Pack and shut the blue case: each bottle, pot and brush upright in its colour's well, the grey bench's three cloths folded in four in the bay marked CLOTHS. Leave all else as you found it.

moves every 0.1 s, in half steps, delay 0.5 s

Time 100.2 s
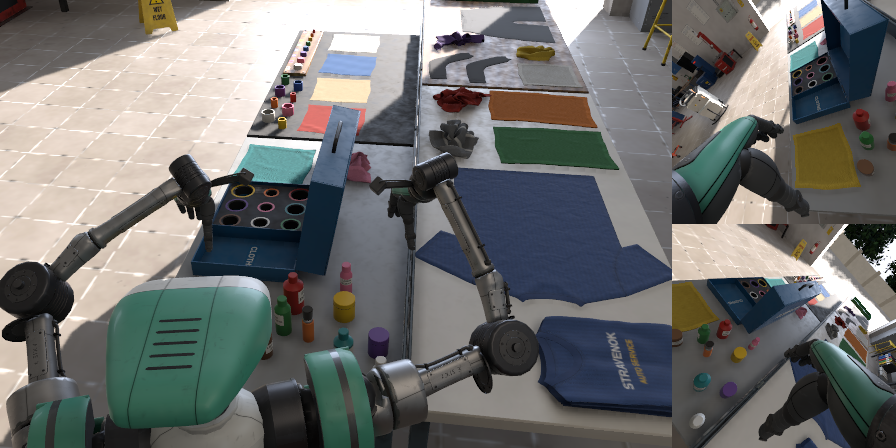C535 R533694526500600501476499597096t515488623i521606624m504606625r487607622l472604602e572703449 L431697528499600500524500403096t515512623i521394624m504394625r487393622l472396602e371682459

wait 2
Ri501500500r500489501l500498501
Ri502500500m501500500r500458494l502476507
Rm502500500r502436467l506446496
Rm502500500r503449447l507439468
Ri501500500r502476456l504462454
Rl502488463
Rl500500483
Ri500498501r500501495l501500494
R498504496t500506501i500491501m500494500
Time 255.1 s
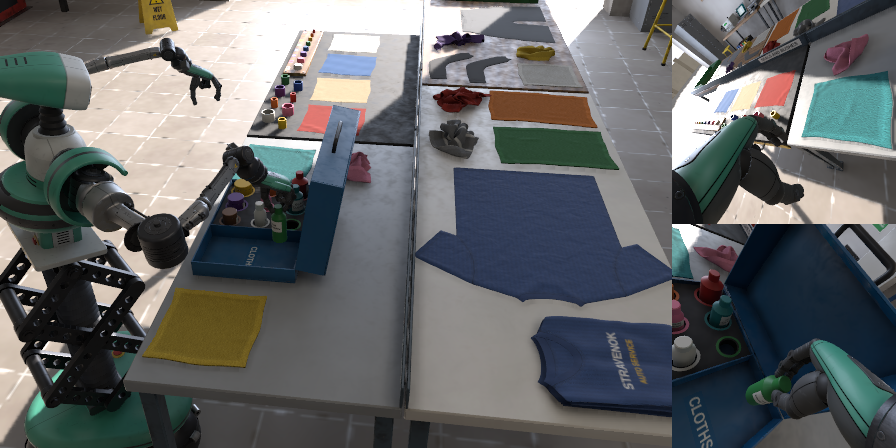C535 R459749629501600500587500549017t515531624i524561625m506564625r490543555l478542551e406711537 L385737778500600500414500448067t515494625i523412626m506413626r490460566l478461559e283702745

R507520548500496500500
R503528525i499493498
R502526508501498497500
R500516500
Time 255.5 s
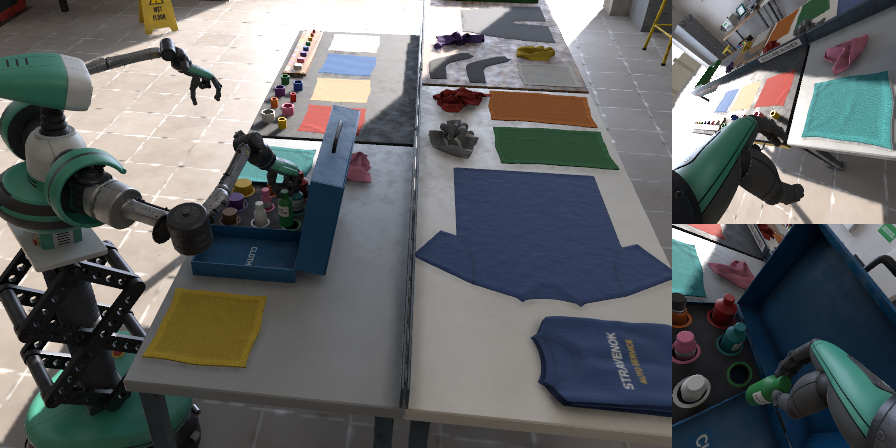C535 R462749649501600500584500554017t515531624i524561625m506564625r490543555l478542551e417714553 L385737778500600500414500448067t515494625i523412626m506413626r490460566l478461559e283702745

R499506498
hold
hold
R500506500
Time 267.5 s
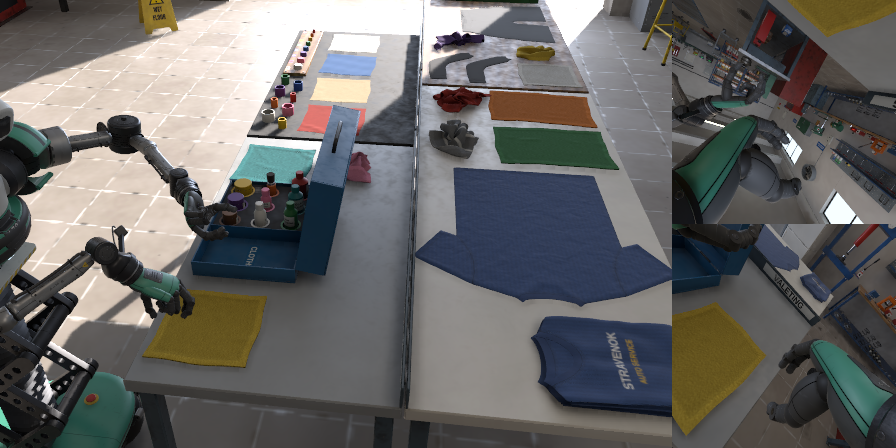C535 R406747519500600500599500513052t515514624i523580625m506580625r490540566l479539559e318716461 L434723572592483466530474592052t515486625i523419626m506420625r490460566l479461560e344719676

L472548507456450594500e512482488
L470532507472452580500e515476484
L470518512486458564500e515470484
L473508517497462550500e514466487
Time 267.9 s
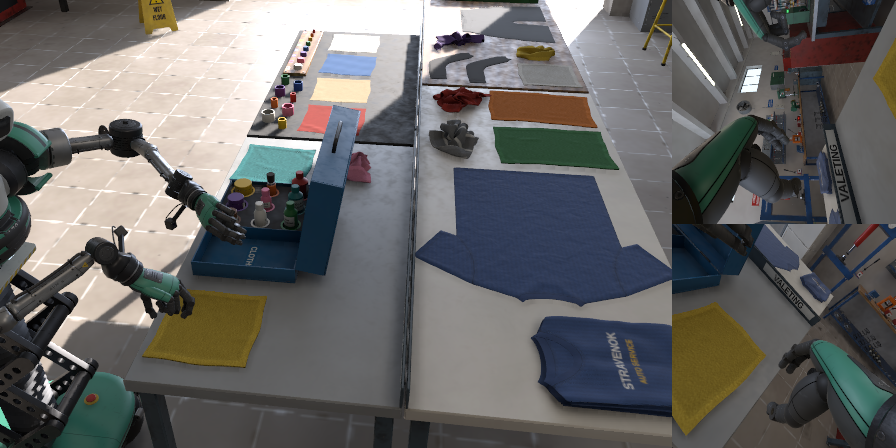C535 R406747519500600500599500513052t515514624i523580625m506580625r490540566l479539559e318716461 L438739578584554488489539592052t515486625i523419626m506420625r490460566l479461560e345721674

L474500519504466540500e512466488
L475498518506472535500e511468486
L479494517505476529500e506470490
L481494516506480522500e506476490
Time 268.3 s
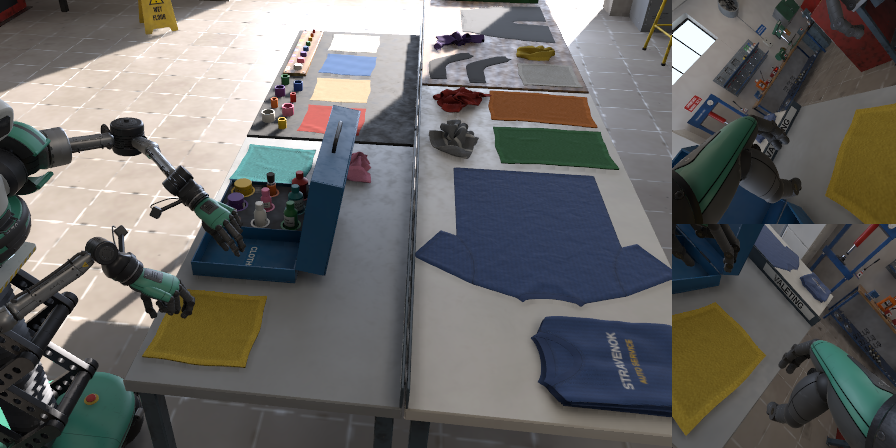C535 R406747519500600500599500513052t515514624i523580625m506580625r490540566l479539559e317716461 L431749580538592489433536565052t515486625i523419626m506420625r490460566l479461560e348718671

L484494512505484515500e504482494
L489496510505488511500
L494496505503492505500
hold
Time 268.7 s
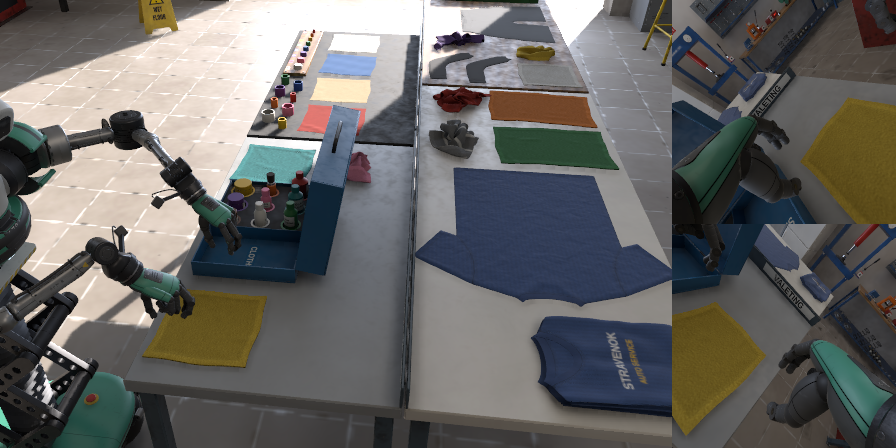C535 R406747519500600500599500513052t515514624i523580625m506580625r490540566l479539559e318716461 L425750584511599496413512547052t515486625i523419626m506420625r490460566l479461560e350711669

hold
hold
R505506502t500498500i500502500m500502500 L504504498t500502500i500498500m500498501
R513514505 L509512496501502502500m500498501
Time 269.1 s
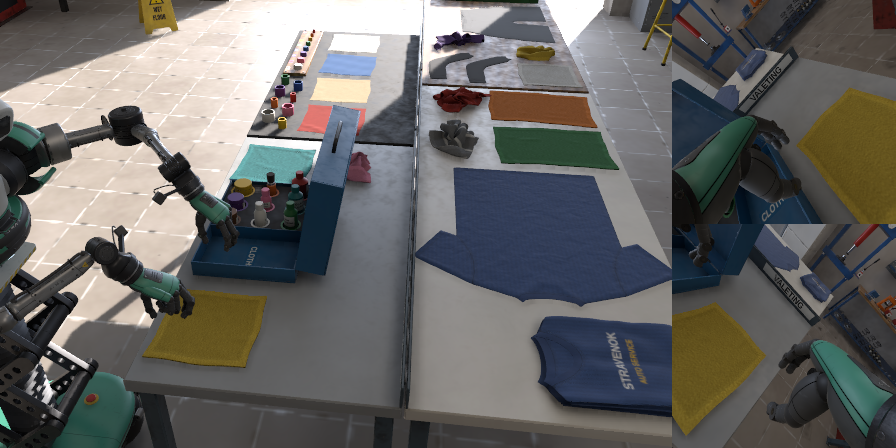C535 R406747519500600500599500513052t515514624i523580625m506580625r490540566l479539559e318716461 L421750587501600500407501537052t515486625i523419626m506420625r490460566l479461560e351707667

R524524509t500498500 L517524494t500502500m500498500
R535534512500498500500 L524532491
R543546517 L532542489499502498500
R551554518500498500500 L536550487
R557560522500498500500 L541558485500502500500
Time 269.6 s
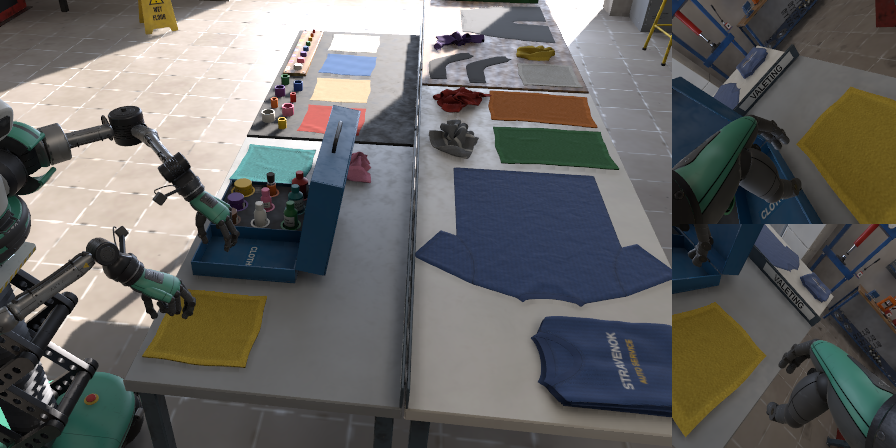C535 R407748519500600500599500513053t515513624i524581625m506581625r490540566l479539559e318716461 L422750587500600500407500537053t515487625i523418626m506419626r490460566l479461560e351707667

R559562523 L545562483500504500500e518522458
R561564522499496498500 L547564482e516522455
R559564521 L543564484499502498500
R551564520501498497500 L534564488
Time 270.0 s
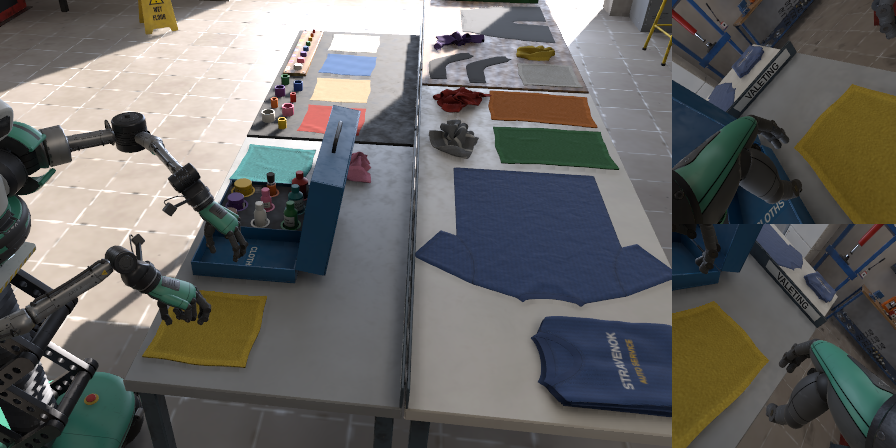C535 R415756522500600500599500515056t515512624i524582625m506582625r490540566l479539559e323719465 L428758585500600500408500538056t515488625i523417626m506418625r490460566l479461560e354710663

R540568514 L521562492
R523562507 L509554496
R508554503e504514514 L504544498
R500538500 L500530500
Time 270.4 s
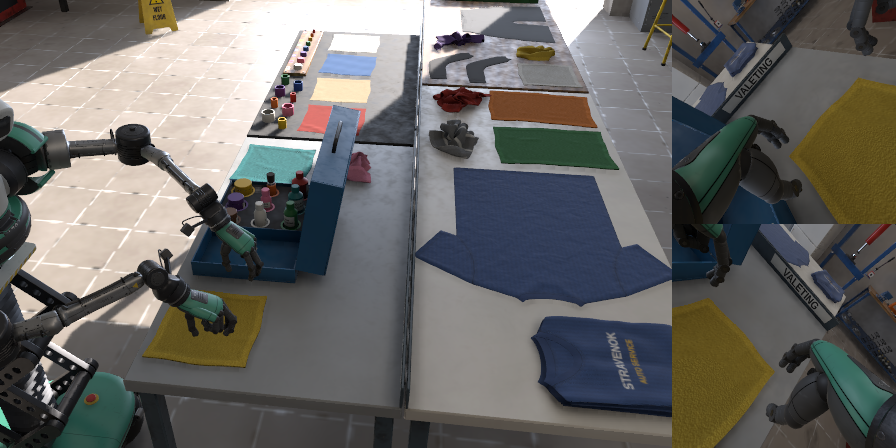C535 R428769527499600500599501517056t515512624i524582625m506582625r490540566l479539559e331724475 L437771581499600500408499540056t515488625i523417626m506418625r490460566l479461560e357715654

R500524500 L498520501
R500512500 L498510501
hold
hold
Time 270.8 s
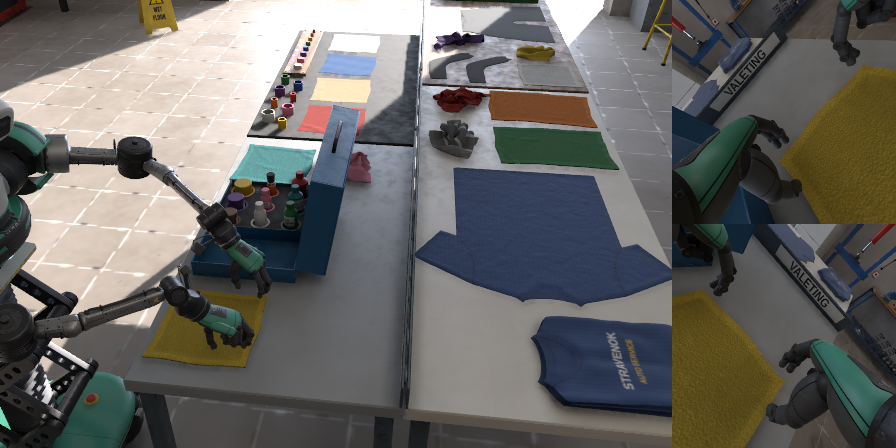C535 R435783530499600500598501518056t515512624i524582625m506582625r490540566l479539559e335730484 L442784579499600500408499540056t515488625i523417626m506418625r490460566l479461560e358722647

L500498500
hold
hold
L500498500
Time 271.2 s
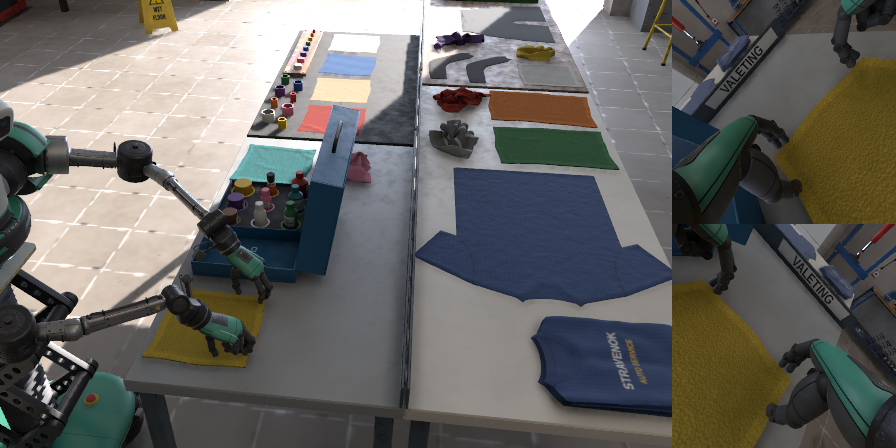C535 R435788530500600500598500517056t515512624i524582625m506582625r490540566l479539559e336731485 L441788579500600500408500540056t515488625i523417626m506418625r490460566l479461560e358724646

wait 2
R500504500 L500502500
R500510500 L501508502
R500514500 L501514502
R500514500 L501516502
R500514500 L501514502
R500514500 L501514502
R500512500 L503512501
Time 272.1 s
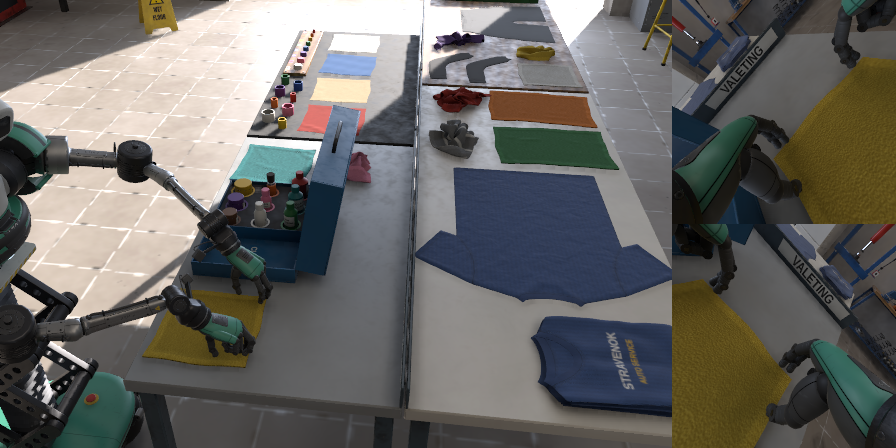C535 R435789530500600500598500517056t515512624i524582625m506582625r490540566l479539559e335731485 L442788579500600500408500540056t515488625i523417626m506418625r490460566l479461560e358724646

R500512500 L501512502
L501512502
L501512502501500502500
R502508499 Li501500499
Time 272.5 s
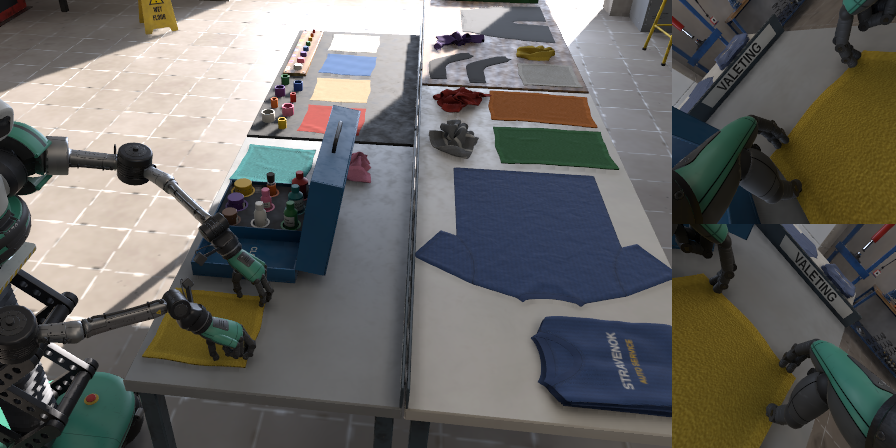C535 R435792530500600500598500517056t515512624i524582625m506582625r490540566l479539559e335733486 L442792580500600500408500540056t515488625i523417626m506418625r490460566l479461560e358726645

Rm500501501
Rt500503500i500497500m500498500 L499510503t500497500i501503500m500502501
R500504500t500506500i500495500m500496500 L499506503t500495500i500505501m500504501
R500502500m500495500 L501500502
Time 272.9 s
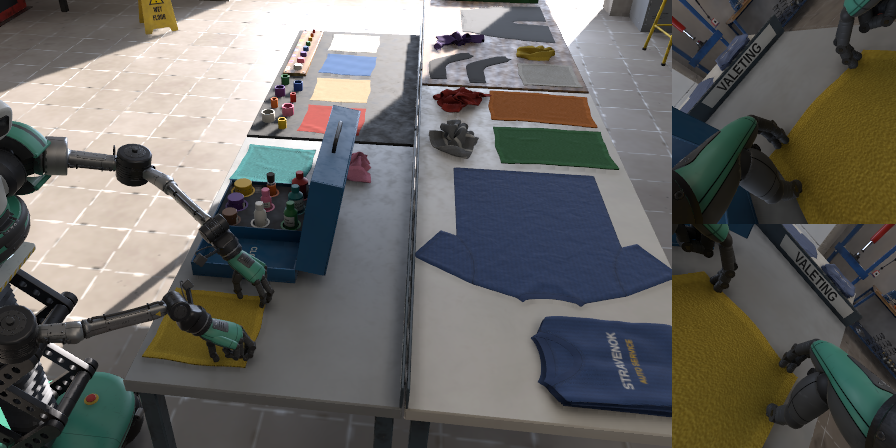C535 R435793530501600500598499517056t515512624i523582625m506582625r490540566l479539559e335733487 L442792580501600499409501540056t515489625i523418626m506418625r490460566l479461560e358726645

Rt500505500i500495500 Lt500495500i500505500m500505500e502492499
Rt500504500i500495500m500496500 Lt500496500i500506500m500506500
R499502498t500504500m500496500 L499502503t500496500i500506500m500506500
Rt500504500i500495500m500496500 Lt500496500i500506500m500506500
Rt500504500i500495500m500496500 Lt500495500i500507500m500506500
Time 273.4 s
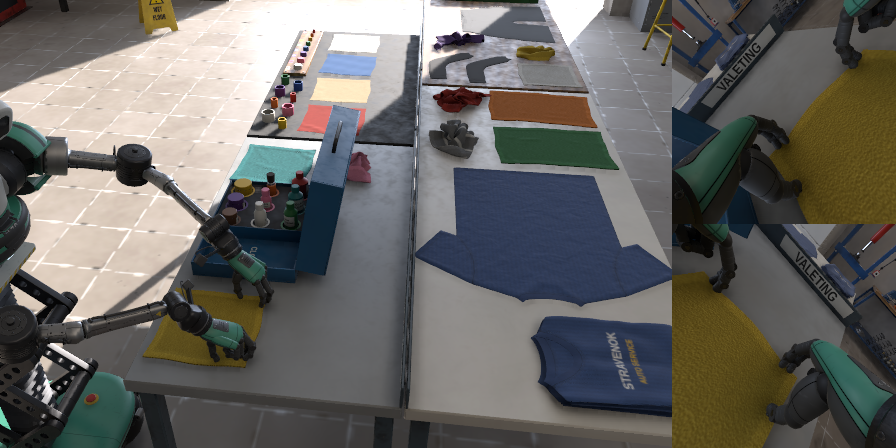C535 R435793530501600500598499517053t515513624i523580625m506580625r490540566l479539559e336733487 L442792580500600500409500540053t515488625i524420625m506420625r490460566l479461560e358726645

Rt500504500m500496500 Lt500495500i500507500m500506500
Rt500504500i500495500m500496500 Lt500495500i499507500m500506500
Rt500504500i500495500m500496500 Lt500495500i499508500m500506500
Rt500504500i500495500m500496500 Lt500494499i499508499m500506499
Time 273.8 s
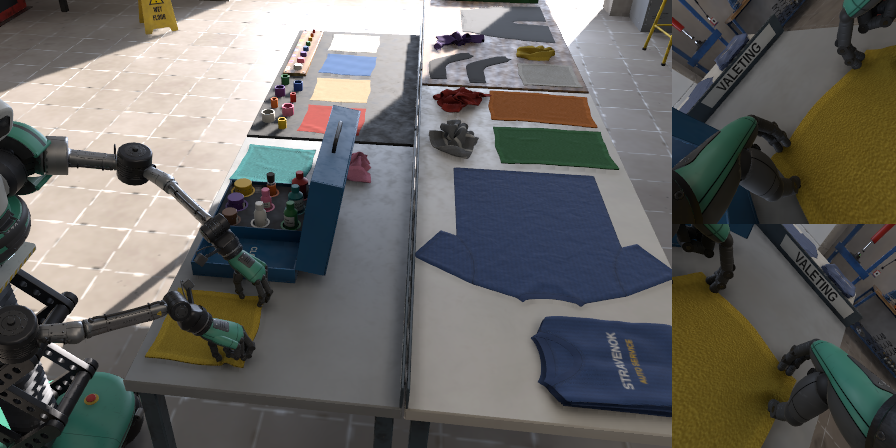C535 R435793530500600500598499518043t515517624i524575625m506575625r490540566l479539559e336733487 L442792580500600500409500541042t515483625i524426626m506426626r490460566l479461560e358725645

Rt500505500i500494500m500496500 Lt500494499i500508499m500506499
Rt500505500i499494500m500496500 Lt500494500i500508499m500506500
Rt500505500i499494500m500496500
Rt500505500i499493500m500496501 Lt499496500i499507500m500505500
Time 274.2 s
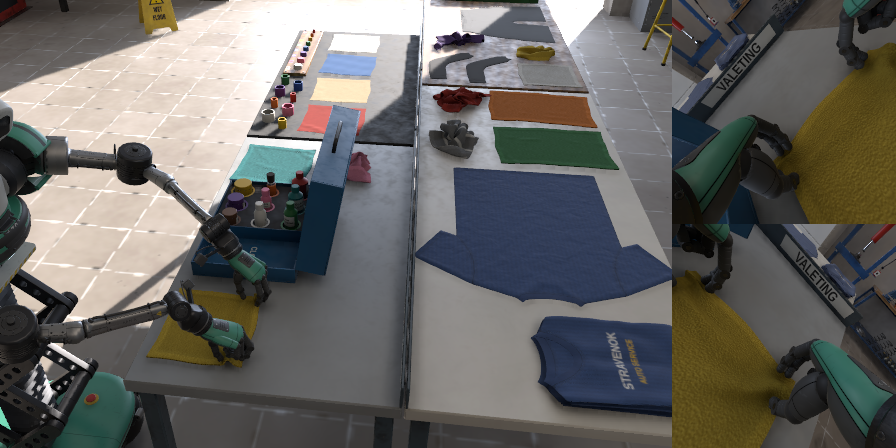C535 R435793530500600500598500518035t515521624i524571625m506571625r490540566l479539559e336733487 L442792580500600500409500541031t515479625i524432626m506433626r490460566l479461560e358725645

Rt500505500i500493500m500496501 Lt499494500i499507500m500506500
Rt500505500i500492499m500495500 Lt500494499i499507499
Rt500505500i500492499m500494500 Lt500493500i500509498m500506500
Rt500505500i499492499m500494500 Lt500493500m500507499
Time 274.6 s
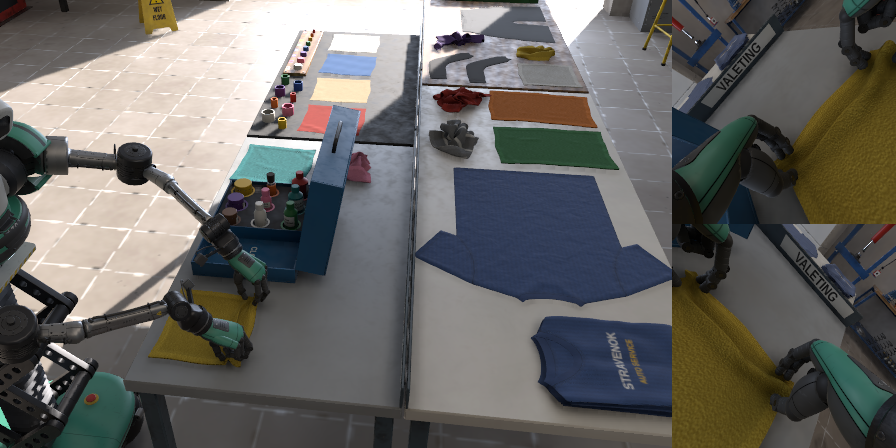C535 R435793530500600500598500518025t515526624i524566626m507566625r490540566l479539559e336733487 L442792580500600500409500541018t516473624i524440626m507440625r490460566l479461560e358725645

Rt500505500i499493500m500494500 Lm499507499
Rt500506500i499493499m500494500 Lt500491499
Rt500507499i499492498m500494499 Lt501488496i497507497m499506497r500500499l500500499
Ri499494498m499493499 Lt502479493i496511496m499510495r500500497l500500497
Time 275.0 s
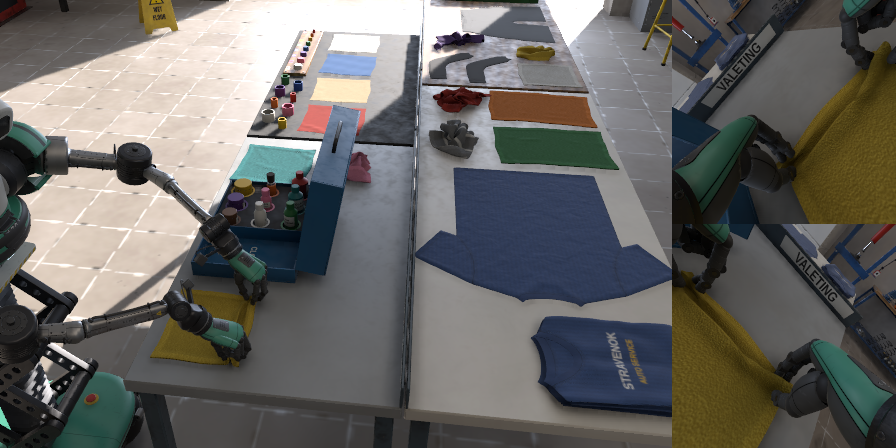C535 R435793530501600500598499518014t515531625i524559626m507561626r490540566l479539559e336733487 L442792580500600500409500540008t515468625i524446627m507445626r490460566l479461560e358725645

Rt499504499i499496499m499492499 Lt503473489i494514494m498513492
Rt500511497i498494498m499495497 Lm498513493r500500497l501500497
Rt501520494i497490496m499492495r500500498l500501498 Lr500500497l501499497
Rt502528490i495486495m499489493r500500497l501500497 Lr500500497
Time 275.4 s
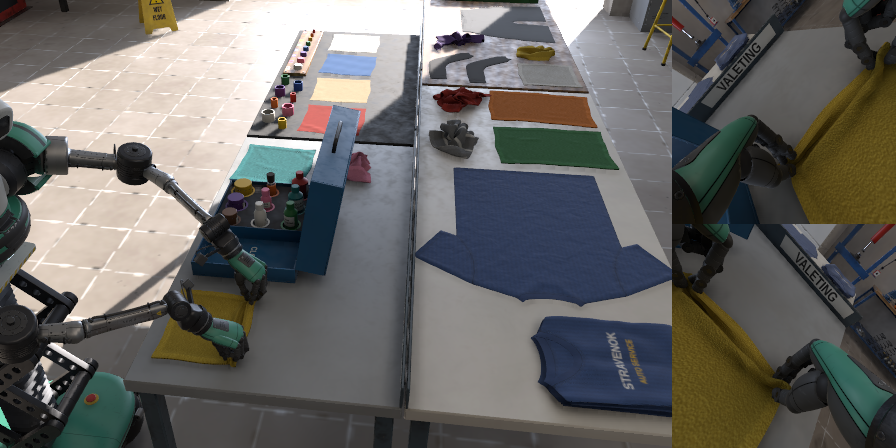C535 R435793530501600500598499518005t515534625i525554627m507555626r490540566l479539559e336733487 L442792580500600500409500540002t515466626i526449626m506450627r490460566l479461560e358725645

Rt502529489i495486494l501500497 Lr500500497l500500498
Rt502528489r500500497l501501498 Li499515494r500500497l500500498
Rr500500497l501500498 Ll500500498
Rl500500498 Lr500499497l500499498
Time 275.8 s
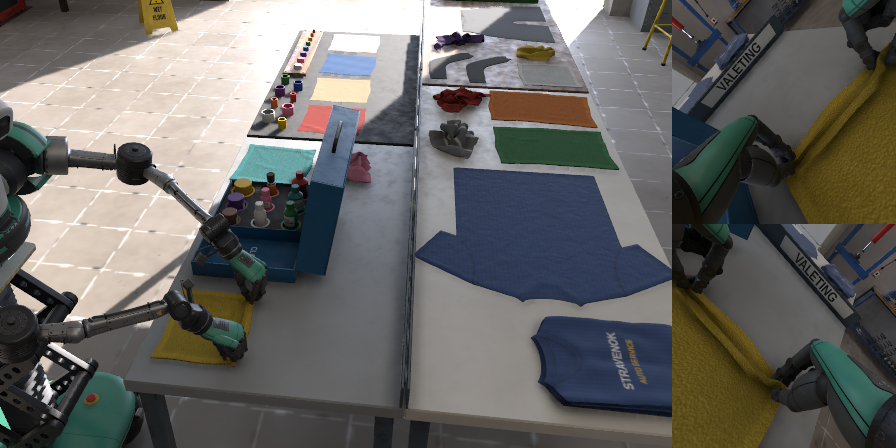C535 R435792530501600500598499518004t516533626i525552626m507552627r490540566l479539559e336733487 L442792579500600500409500540000t515464625i522449626m508451626r490460563l479461557e358725645

Rr500500497l500500498 Li494510495l500499498
Rl500500498
R498500496r500501497l500501498 L499498503r499499499l500499499
R496494497499500498500l500501498 L497492504499500498500
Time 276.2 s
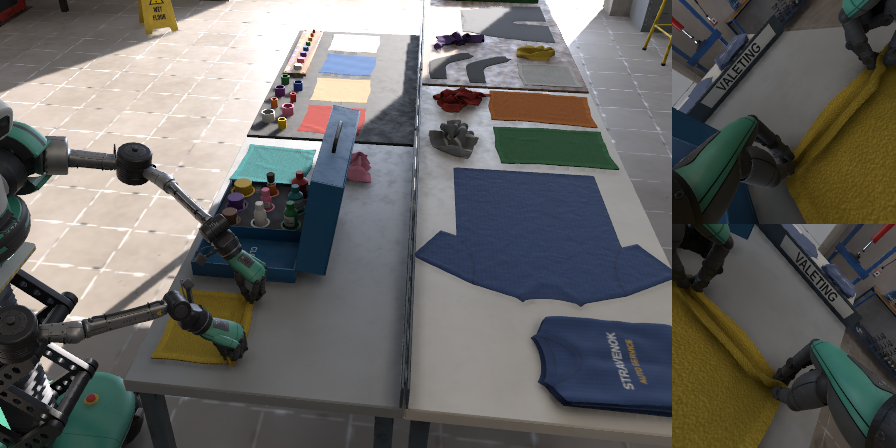C535 R435793530500600500598500518003t516535626i524552626m508553626r490540563l479539556e336733487 L442792579500600500409500540000t515464625i523450626m507451626r491460560l479460554e358725645

R496486497500500496500 L497484504498500496500r499499499
R494480496500500496500r499501498l500501499 L495478504499500494500r500498499
R493474499500500496500l500501499 L495474503499500494500
R493474499500500496500 L495476503498500496500
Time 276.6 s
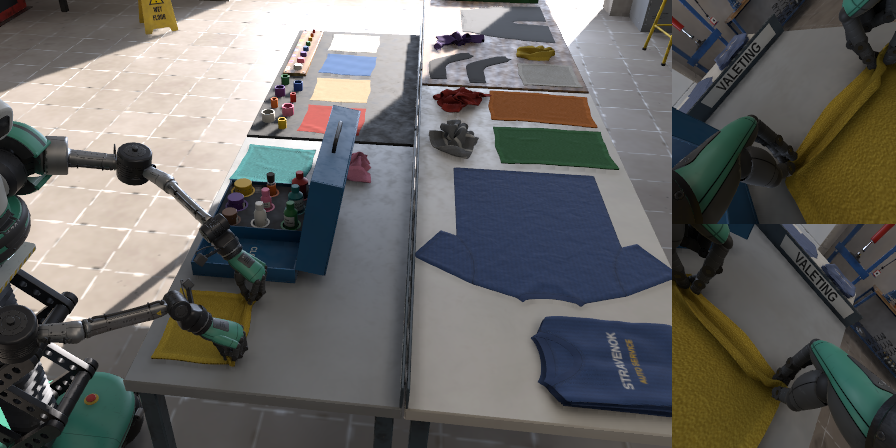C535 R435793530500600500598500518003t516535626i524552626m508553626r490540559l479540554e336733487 L442792579500600500409500540000t515463625i526452625m507451626r491459557l479459551e358725645

R495474498502500495500r500502499 L495476503498500496500
R495474498502500495500 L495476503497500495500
R495476498500500496500 L494476501497502495500
R495478498500500496500 L496480502498502496500
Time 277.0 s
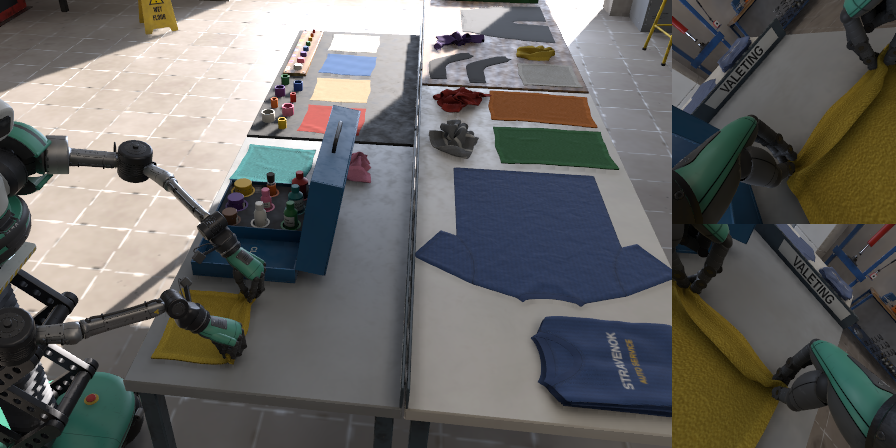C535 R435790530503600500598497518002t516535626i524552626m508553626r490541557l478541552e334733485 L442789580502600499409502540000t515463625i525451625m507451626r490458556l478458551e358724648

R496484497 L496486502499500498500
hold
hold
hold
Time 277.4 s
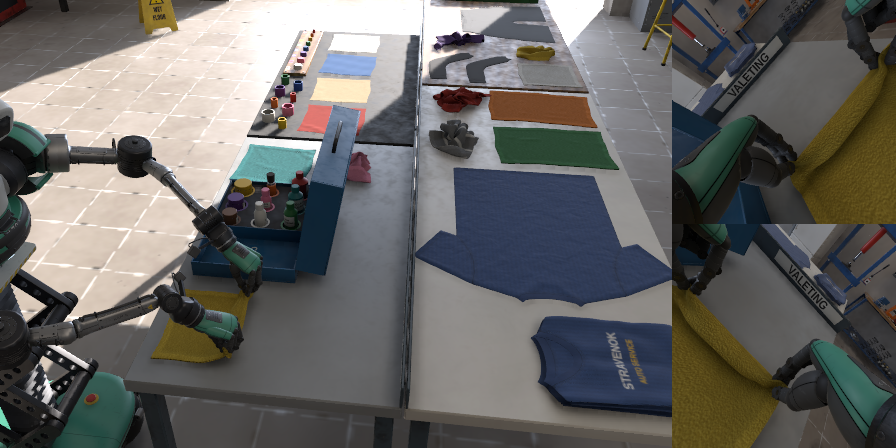C535 R433785530506600501598494518002t516535626i524552626m508553626r490543556l478542551e333732481 L440785580506600498409506540000t515463625i525451625m507451626r490457556l478458551e357723651

R496494500501500497500 L496492502499500498500
R491488500 L490484502498500496500
R487484500500500496500 L484476503497500495500
R483482501499500494500 L482472504497500495500
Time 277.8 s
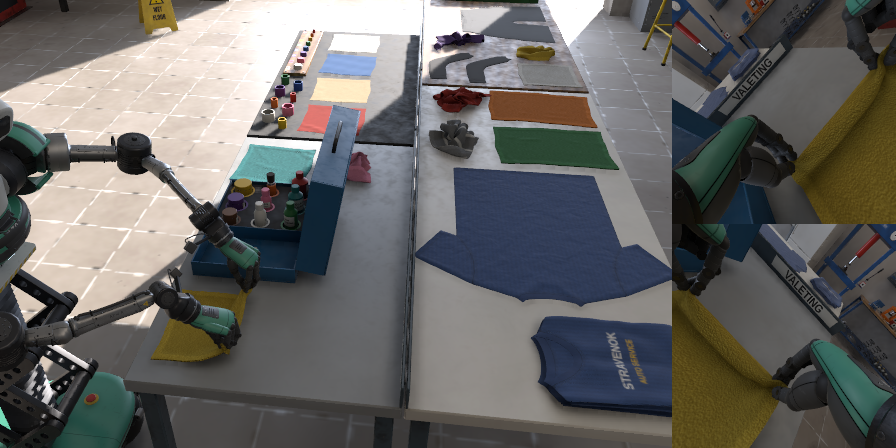C535 R433782530508600502598492518002t516536626i524552626m508553626r490543556l478542551e332731480 L440782580507600497409508540000t515463625i525451625m507451626r490457556l478458551e357722653

R481480502501500493500 L480470505498500496500
R480480500502500495500m497487493 L479472503500500496500e491484524
R480484500502500495500e486492480 L478474504497500495500e491484524
R479486501502500495500 L476478505497500495500
R477488502501500493500 L471482505497500493500
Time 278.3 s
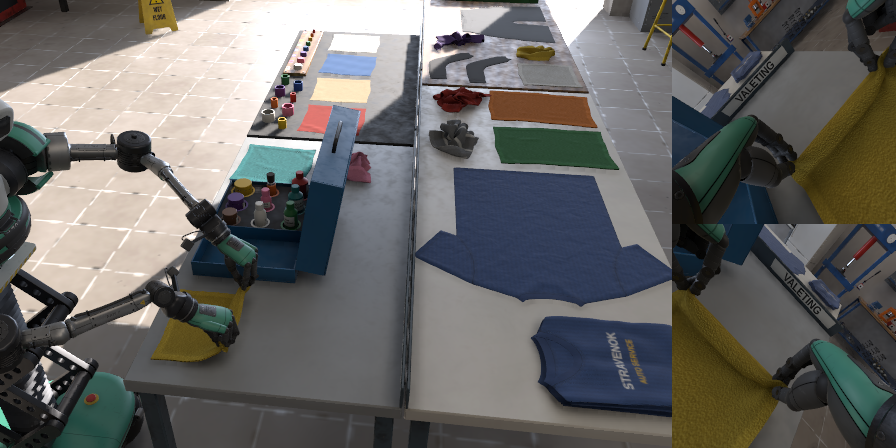C535 R431780530510599502598489518002t516536626i524552626m508553626r490543556l478542551e331731478 L438779580510599495409511540000t515463625i525451625m507451626r490457556l478458551e356721656

R474494501500500491500 L467486505496500491500
R472496502502500490500 L465492506496500491500
R472498502502500490500 L465496506496500491500
R471502500501500488500 L467502505498500490500
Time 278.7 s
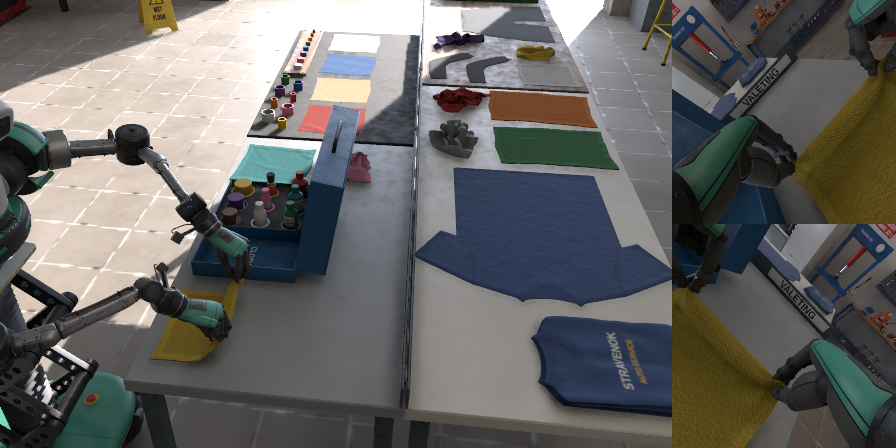C535 R428776531515599503597485517002t516536626i524552626m508553627r490543556l478542551e327730473 L434773581513599494410515540000t515463625i525451625m507451626r490457556l478458551e354718661

R472504502501500488500i496485494 L467502505498500490500
R472504502502500490500 L466504507496500491500
R474504501502500490500 L466504507496502491500
R474504501500500491500 L465506506496502491500
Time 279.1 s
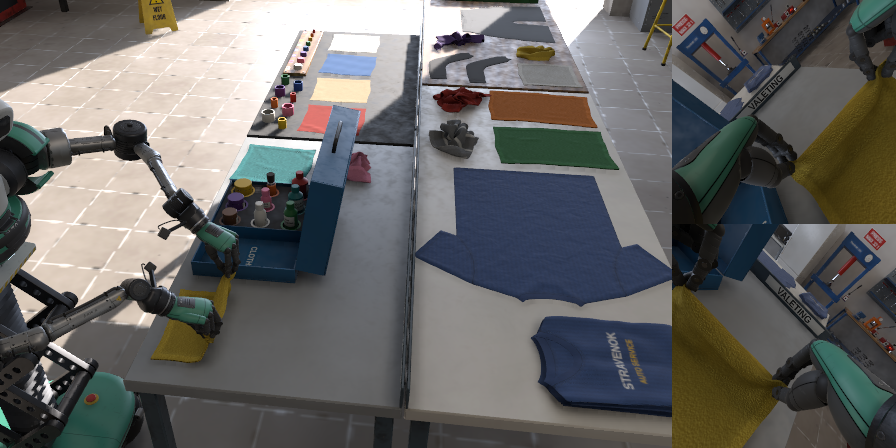C535 R422774532521598504596478517002t516536625i524552626m508553627r490543556l478542551e323731469 L427770582520598491411521539000t515463625i525451625m507451626r490457556l478458551e350719668

R474504501500500491500 L465504506496500491500
R479502501501500493500 L469504506497500493500
R485502501502500495500 L478504504497500495500
R492500502 L488502503
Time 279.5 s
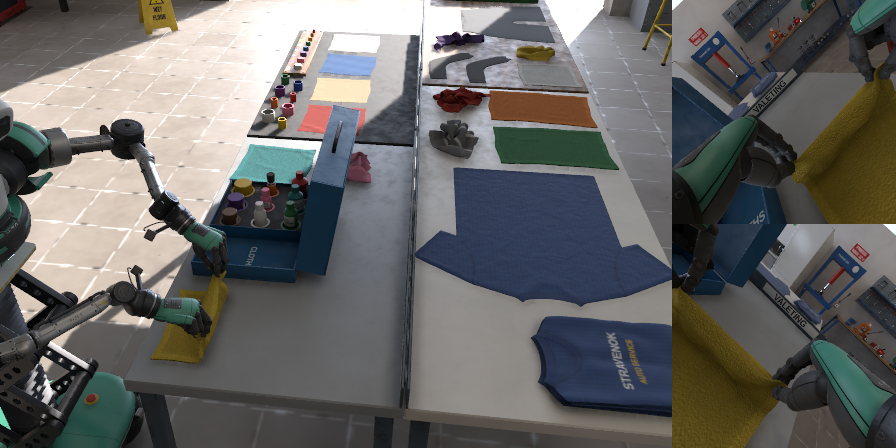C535 R417775532529595505594470517002t516536625i524553626m508553627r490543556l478542551e317733465 L420770583527596489412529538000t515463625i525451625m507451626r490457556l478458551e346721673

R497502499
hold
hold
hold
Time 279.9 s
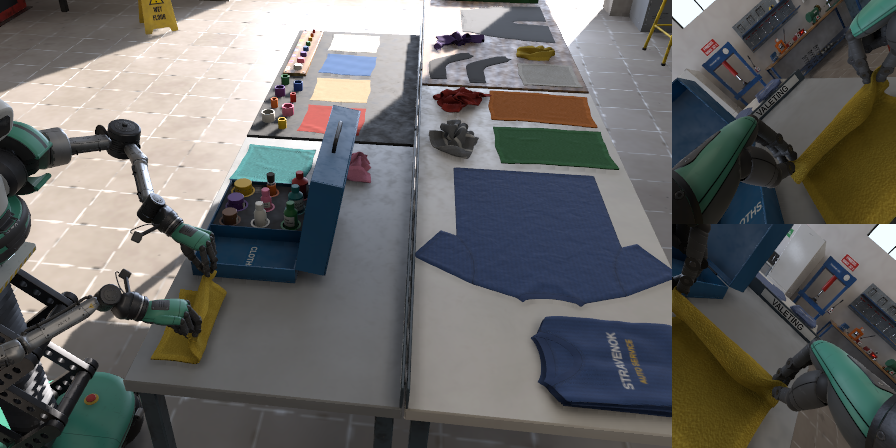C535 R412775533535593506592464516002t516536625i524553626m508554627r490543556l478542551e313735463 L413771584533593485415536538000t515463625i526451625m507451626r490457556l478458551e342724678

R497504499500500496500 L496508502498500496500
R495510498501500493500 L493516503499500494500
R493516499500500491500 L490520502498500492500e492510506
R491520500500500491500 L487522502496500491500e490512507
R490520498502500490500 L486524504496500491500
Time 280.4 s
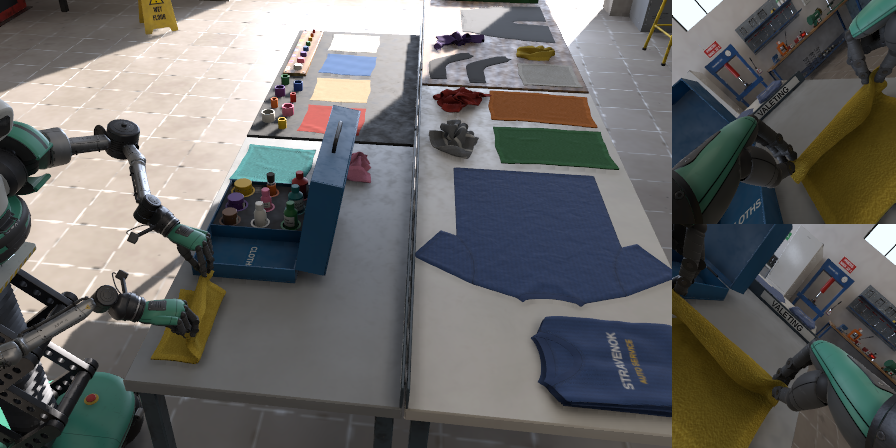C535 R411776533536593507591463516002t516536625i524553626m508554627r490543556l478542551e312735462 L412772584534593485415537538000t515463625i526451625m507451626r490457556l478458551e341724679

R490518498502500490500 L486524504496500491500
R491518500501500488500 L487522502496500491500
R489520501501500488500 L486524502496500491500
R488518499502500490500e484512499 L484524503497500488500
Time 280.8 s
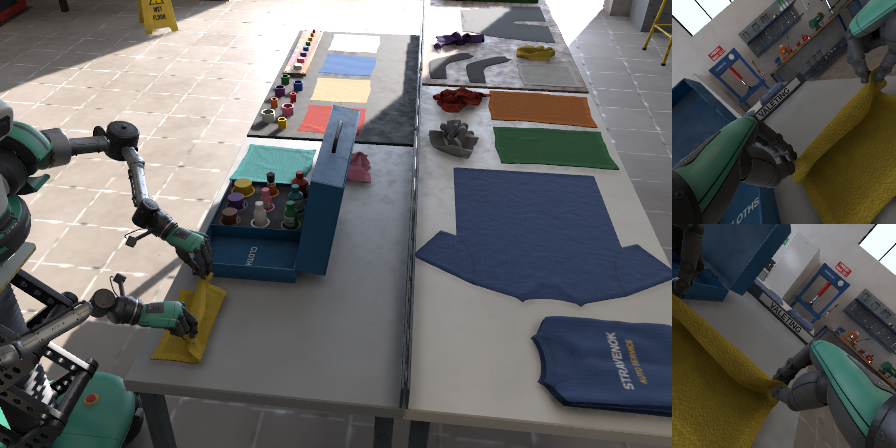C535 R410777533540591507590459516002t516536625i524553626m508554627r490543556l478542551e310737462 L410774584537591484417541537000t515463625i526451625m507451626r490457556l478458551e339726679

R487516500502500490500e484510499 L482522504497500488500
R485514501502500490500 L480518505496500491500
R484514499502500490500 L478516504496500491500
R482512500501500488500 L478514504496500491500
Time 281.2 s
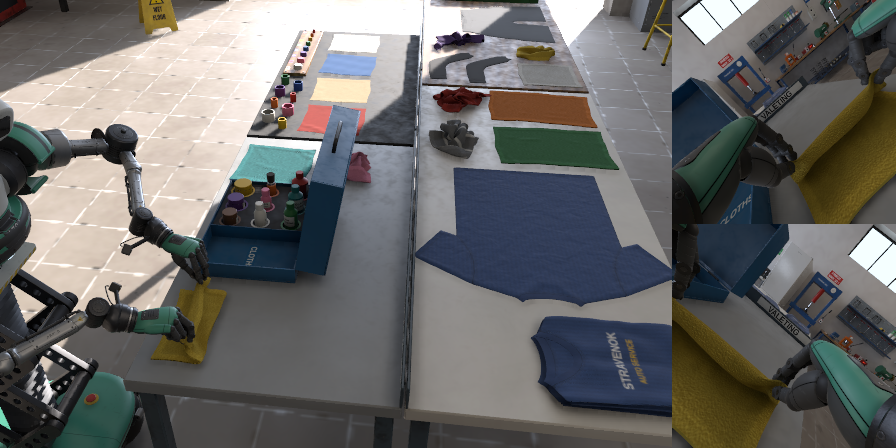C535 R408781533547588509586452516002t516536625i524553626m508554627r490543556l478542551e306741462 L408779585544588481420548536000t515463625i526451625m507451626r490457556l478458551e337730681

R480510500502500490500 L478514504497500493500
R480508500500500491500 L476512505498500492500
R480508500500500491500 L476510505498500492500
R482506500500500491500 L478510504497500493500
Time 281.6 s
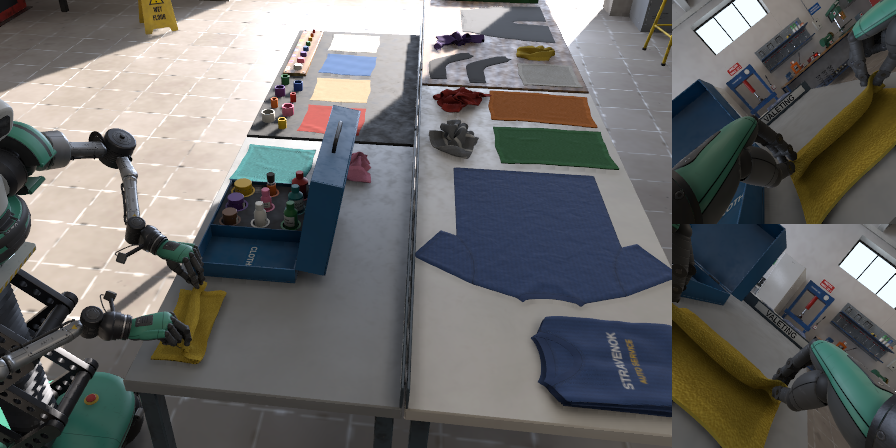C535 R405785534553584510583446515002t516536625i524553627m508554627r490543556l478542551e302744461 L404783585550584478423555534000t515463625i526451625m507451626r490457556l478458551e333734682

R486504498501500493500 L482508504497500495500
R493502499 L488504503498500496500
hold
hold
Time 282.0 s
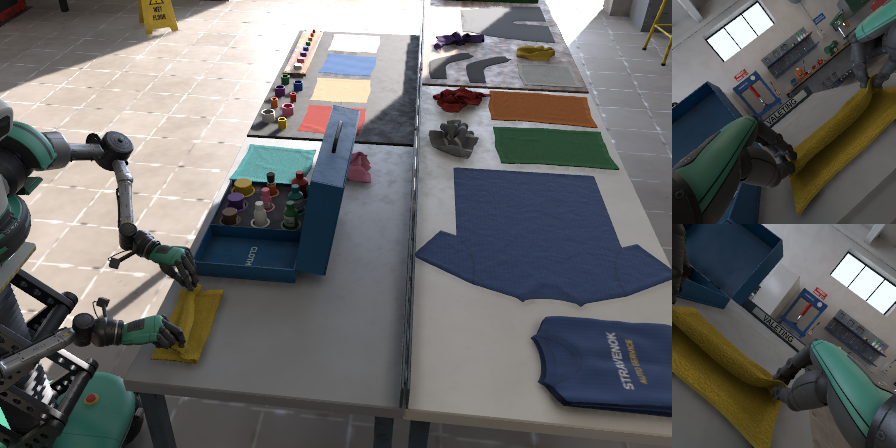C535 R401787534559580511578440514002t516536625i524553627m508554627r490543556l478542551e298747461 L400786586555580476427560532000t515463625i526451625m507451626r490457556l478458551e330737683

hold
hold
R507498497 L509500500
R515496495 L518498500
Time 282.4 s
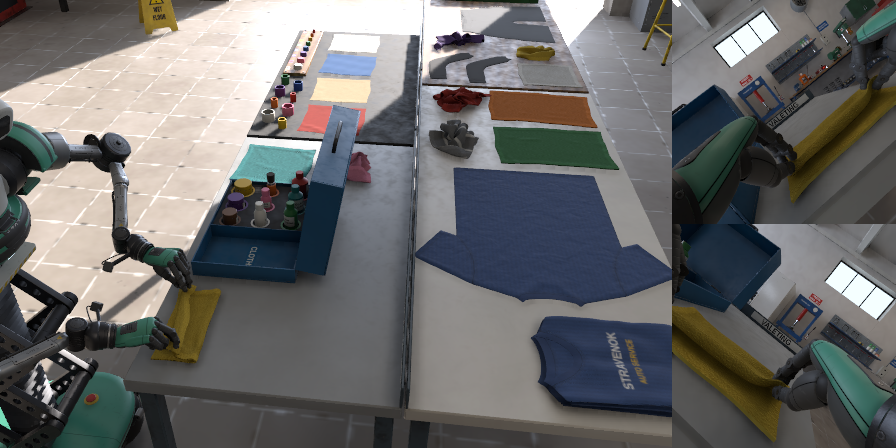C535 R398788534563577512575436514002t516536625i524553627m508554627r490543556l478542551e294748461 L396787586559577474430564531000t515463625i526451625m507451626r490457556l478458551e328738684

R522496494 L522496500
R522496496 L523496502
R521496497 L523496502
R518496496 L519498502i494512495
R514496496 L512500501
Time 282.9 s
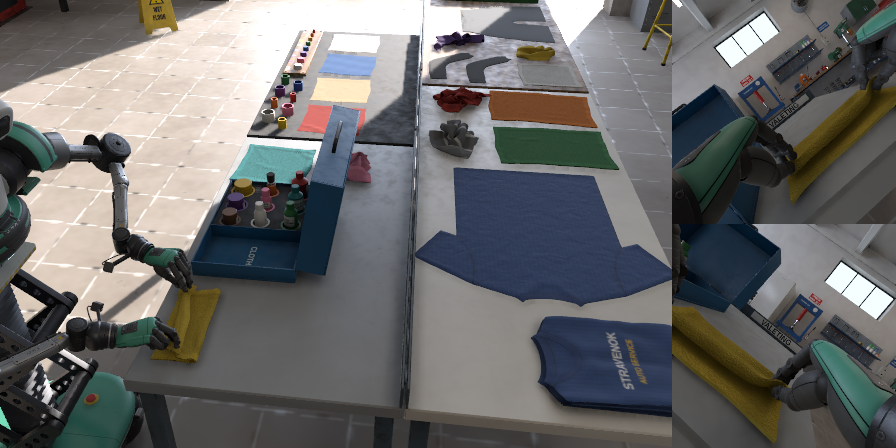C535 R399788534563577512575436514002t516536625i524553627m508554627r490543556l478542551e295748461 L397787586559577474430564531000t515463625i526451625m507451626r490457556l478458551e328739684

L505500502i495513494
Li497515494e504494500
hold
hold
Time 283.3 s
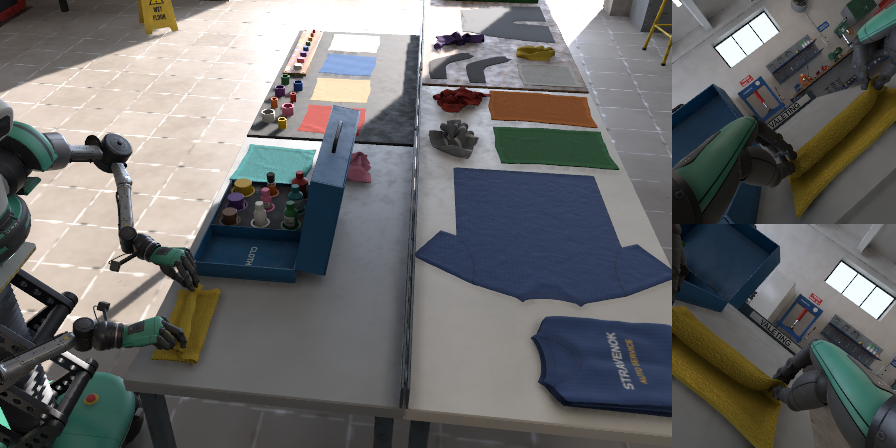C535 R403787534563577512575436514002t516536625i524553627m508554627r490543556l478542551e297749462 L401786586559577474430564531000t515463625i525451625m507451626r490457556l478458551e329738683

R501500497
Rt502526490m497487493 Lt502476491m498511494
Rt501517493i499492496m498494495r500499502l500499501 Lt502485494i500508497m499503496r500501502l500501501
Rt500500498i500506499m499507498r500497506l501499503 Lt501501498i502493500m500489499r500501504l500501503
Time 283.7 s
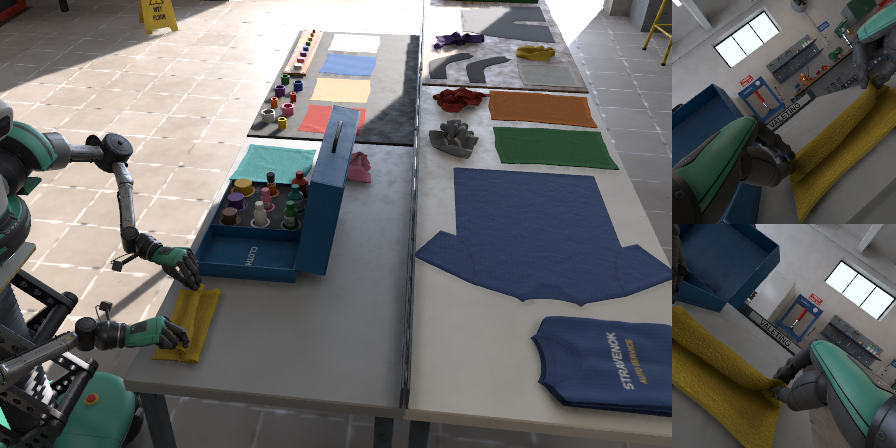C535 R404787534563577512575436514002t516536625i524553627m508554627r490543556l478542551e298749463 L402786586559577474430564531000t515463625i522449626m507451626r490457556l478458551e330738683

Rt499488499i500514500m499515499r500498507l501498507 Lt500512500i502483501m502481500r500504507l501503506
Rt499485500i500516499m499515499r500499505l500499505 Lt499515500i500482500m500481500r500502508l501502507
Rt499486500i499514499m499511500 Lt499514500i500483499m500486500
Rt500494500i499506499m500504500r500500502l500500502 Lt500507500i500494499m500494500
Rt500499500r500500502 Lt500502500l500500501
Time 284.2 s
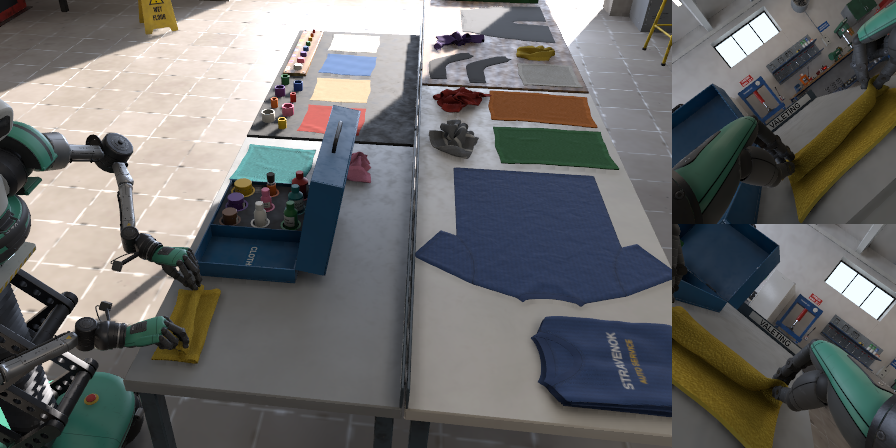C535 R404787534563577512575436514003t516536625i524553627m507554627r490543556l478541551e298749463 L402786586559577474430564531000t515463625i522449626m504451626r490457556l478458551e330738683

Ri500499500r500500502 Lr500500501
Rr500500502l501500501 Lt500499500m500501500
Li500501500
Rr500499501
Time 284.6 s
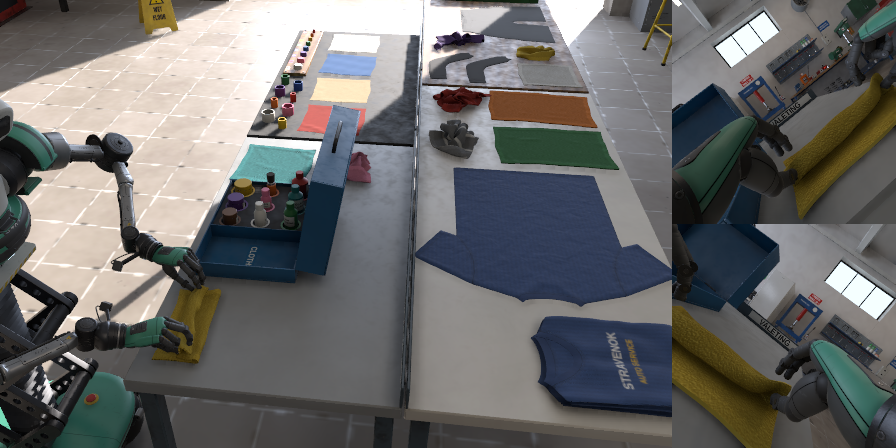C535 R404787533563577511575436514031t515524624i524569625m506570625r490541563l478540557e298749462 L402786586559577474430564531030t515475624i524431626m506431625r490460565l479461558e330738683

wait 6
R491496500500500504500t500494500i500506500m500506500 L492494502502500504500t500506500i500494500m500494500
R482490500498500510500t500489500i500512500m500511500 L484490503504500509500t500511500i500488500m500488500
R476484500496500515500t500487500i500513500m500512500 L482484504507500514500t500513500i500487500m500487500
R479482501496500520500 L482480504509500518500
R486484502497500521500e519466489 L489480501509500520500
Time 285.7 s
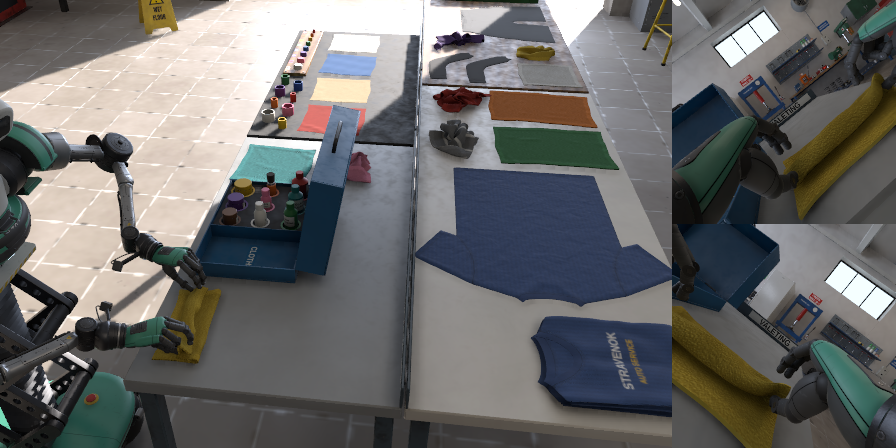C535 R404787533563577512575436514033t515523624i524570625m507571625r490540566l479539559e298749463 L402786586559577474430564531032t515477624i524430626m506430625r490460566l479461559e330738683

R493486503498500523500 L499484498508500523500
R498484501496500524500 L505486497508500523500
R500484500495500522500 L506484499508500523500
R499484503495500522500 L508484498510500522500
